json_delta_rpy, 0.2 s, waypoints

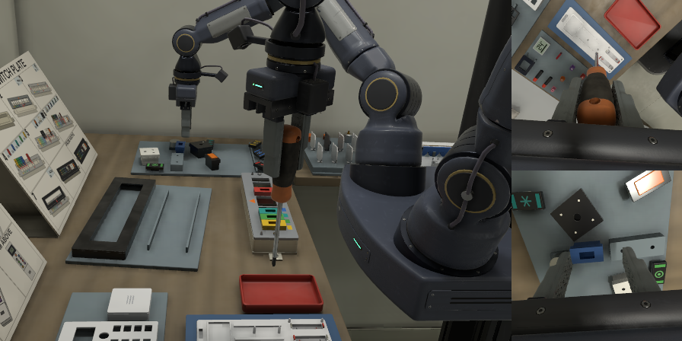R 494 -449 87, -1 1 -100, 4 100 1, 56. L 364 251 281, 0 0 -100, -79 -61 1, 33. Base. Camera 481 869 529, -12 -91 -38, -99 10 7

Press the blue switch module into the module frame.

{"right": {"position": {"x": 7.4, "y": -13.9, "z": -5.6}, "rotation": {"roll": -0.2, "pitch": -0.3, "yaw": 0.7}}, "left": {"position": {"x": 0.2, "y": 0.3, "z": 0.1}, "grip": 0.00}}
